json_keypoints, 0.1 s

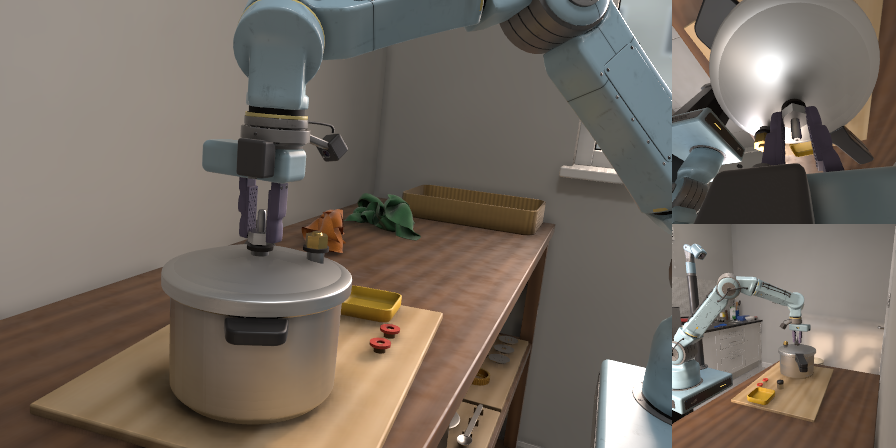R 529 322 193, 0 0 -100, 100 -4 0, 22. Camera 220 852 335, 40 -89 -21, -90 -42 8
{"arm": {"points": [529.2, 321.5, 312.6, 508.4, 323.0, 192.6, 550.2, 321.2, 192.6]}}

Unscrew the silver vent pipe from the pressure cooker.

{"arm": {"points": [529.1, 317.3, 311.6, 520.8, 313.9, 191.5, 539.2, 321.7, 191.7]}}
